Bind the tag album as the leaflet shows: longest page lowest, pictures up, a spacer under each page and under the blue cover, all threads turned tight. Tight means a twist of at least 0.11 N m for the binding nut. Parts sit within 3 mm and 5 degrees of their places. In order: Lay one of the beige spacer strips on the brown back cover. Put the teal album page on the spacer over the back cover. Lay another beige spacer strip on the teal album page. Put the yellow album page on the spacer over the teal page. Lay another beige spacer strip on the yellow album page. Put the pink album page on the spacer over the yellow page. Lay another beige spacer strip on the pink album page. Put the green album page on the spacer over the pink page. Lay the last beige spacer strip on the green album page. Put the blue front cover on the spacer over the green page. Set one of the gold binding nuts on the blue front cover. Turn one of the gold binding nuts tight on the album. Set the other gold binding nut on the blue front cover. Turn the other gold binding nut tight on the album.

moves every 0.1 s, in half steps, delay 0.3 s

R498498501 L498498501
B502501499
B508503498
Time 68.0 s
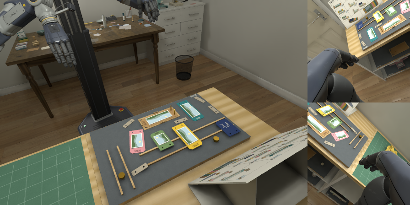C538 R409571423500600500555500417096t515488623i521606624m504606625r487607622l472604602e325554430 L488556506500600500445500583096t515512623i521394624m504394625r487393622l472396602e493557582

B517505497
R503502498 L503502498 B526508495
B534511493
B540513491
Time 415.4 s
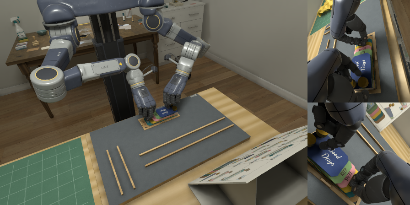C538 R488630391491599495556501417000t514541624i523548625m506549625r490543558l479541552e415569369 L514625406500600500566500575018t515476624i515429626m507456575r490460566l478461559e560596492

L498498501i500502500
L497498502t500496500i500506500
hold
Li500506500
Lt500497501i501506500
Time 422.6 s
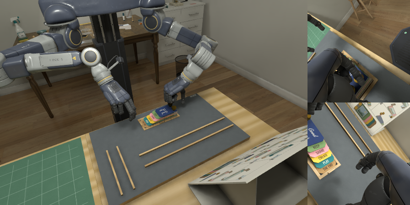C538 R464613381499600500576501435072t515503624i524591625m506591625r490541564l478539560e368557376 L516624407501600501600499506027t514498625i519454618m507457574r490459564l479461559e564588475

R495500499500500500500 L508484507498448501500i494432491e502508559
L513486506499440503500e498510565
R496500500 L512488505498438501500e496514565
L510492501498438501500i496455487e492516558
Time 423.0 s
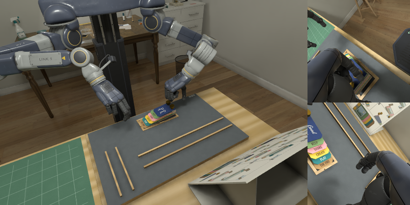C538 R461612379499600500578501437073t515503624i524591625m506591625r490540566l478539560e362556379 L518620407501600500599499516034t515497624i517440625m507456574r490460566l479461559e565587478

L509492499498438501500e490514554
L510492501498438501500i498469489e488510548
L512492505500438500500i500477492
L517490509500438500500i503487495
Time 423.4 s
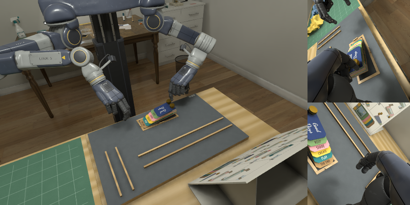C538 R461612379499600500578501437073t515503624i524591625m506591625r490540566l478539560e362556379 L524616410501600500582500557049t515497624i514410626m507456574r490460566l479461559e565589492

L522488510500438500500i504500501
L526486513500438500500i502519507
L530484515499442498500i501524508
L534482515499452498500i501520505
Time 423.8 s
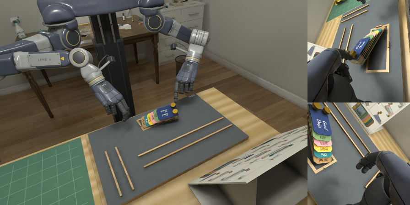C538 R460612378499600500578501437073t515503624i524591625m506591625r490540566l478539560e362556379 L527614411500600499547501588063t515497624i512382617m507456574r490460566l479461559e562592502

L533484513500464500500i501510502e503490512
L519490510500482500500e502490508
hold
L498500501502500499500i500501500
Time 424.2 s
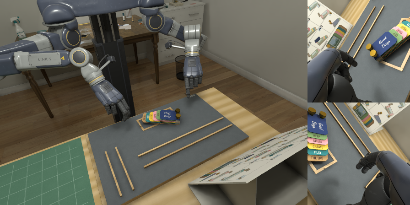C538 R460612379499600500578501437073t515503624i524591625m506591625r490540566l478539560e362556379 L533611413501600499511501599052t515497625i514403624m507456574r490460566l479461559e560593507

hold
hold
hold
hold
